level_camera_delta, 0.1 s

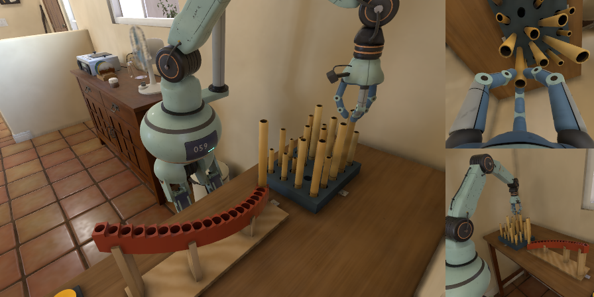R 330 298 618, -1 100 0, 21 0 98, 14, tips 0 -14 146, 14 7 146, -14 8 146. Base. Camera 520, -3 52 85, 100 7 0

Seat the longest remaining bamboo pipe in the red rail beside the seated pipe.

R500479500500500500486t500514493i481491489m519489488 B500500500
